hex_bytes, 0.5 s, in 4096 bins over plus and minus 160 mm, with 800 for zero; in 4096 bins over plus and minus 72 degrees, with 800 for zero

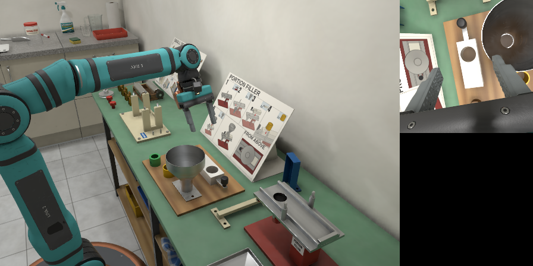R 6 525 962, 27 92 -28, -86 10 -49, 70. Camera 755, 0 50 86, 100 1 0

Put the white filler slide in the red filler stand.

5077A2C237B38267F45DF
